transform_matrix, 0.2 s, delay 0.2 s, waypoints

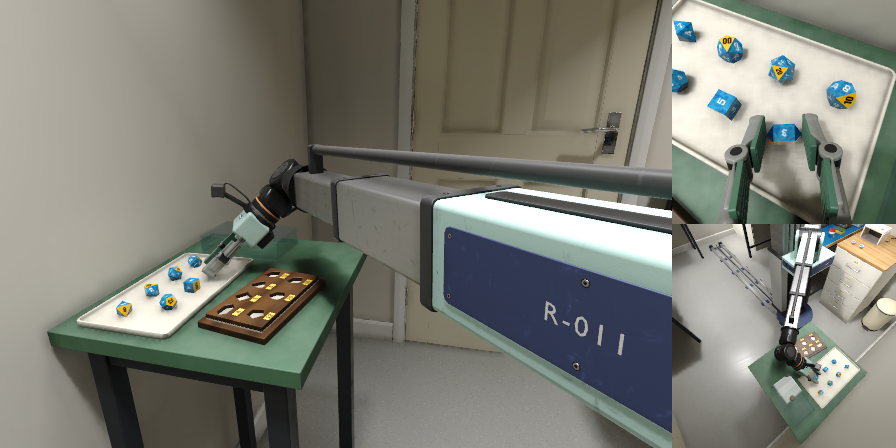R 704 -536 26, 65 35 -67, 47 -88 0, 33. Base. Camera 274 89 337, 26 -92 -31, -96 -26 -2
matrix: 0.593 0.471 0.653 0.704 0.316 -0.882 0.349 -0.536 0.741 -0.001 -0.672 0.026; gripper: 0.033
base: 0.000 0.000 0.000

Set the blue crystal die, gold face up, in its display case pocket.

matrix: 0.593 0.469 0.654 0.704 0.316 -0.883 0.347 -0.536 0.740 0.000 -0.672 0.030; gripper: 0.028
